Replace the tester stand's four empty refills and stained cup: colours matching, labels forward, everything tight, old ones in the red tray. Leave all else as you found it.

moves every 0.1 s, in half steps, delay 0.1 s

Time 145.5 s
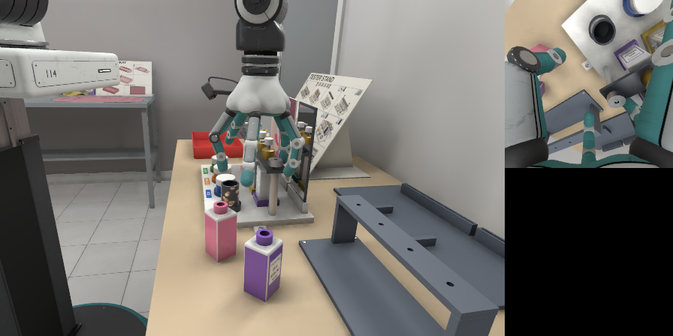C520 R502544378500600500598500518106t500441647i613463629m535557647r466547647l389464631e437404394

R470498462m502492500
R483500452m496488500
R505498459m491487500
R530498479m488492500
R541500505m491497500
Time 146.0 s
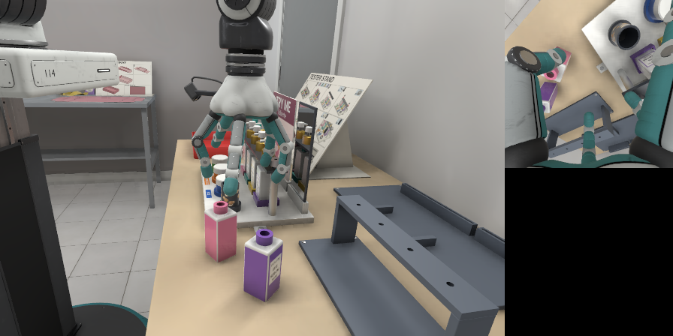C520 R498544369500600500598500519101t500442647i613463629m540545646r466547647l389464631e435403391

R540498526m497501500
R525500537m501507501
R505500538m506512502
R484500537m513513502
R467500527m516511502
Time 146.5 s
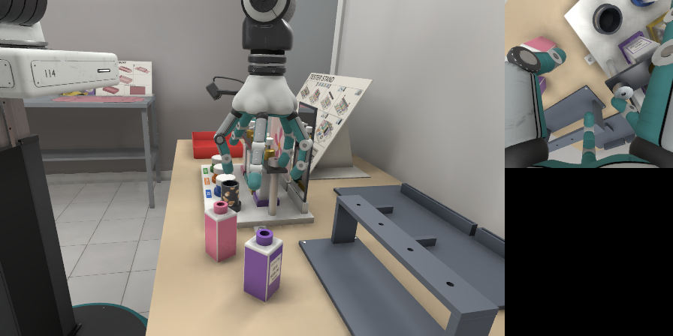C520 R505543375501600500598499517094t500441647i613463629m521545645r466547647l389464631e438405393

R456500508m518504501
R455500484m512495501
R465500465m503492500
R481498453m497488500
R505498459m492488500
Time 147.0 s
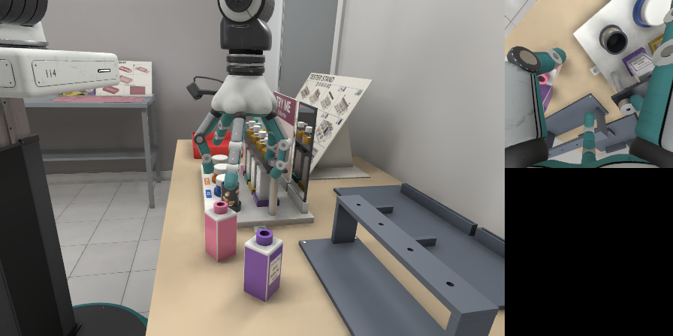C520 R497544373500600500598500519109t500441647i613463629m547554646r466547647l389464631e435402393

R529498477m491490500
R540500503m492496501
R540500526m495500501
R530500529m499508502
R515502519m505516503
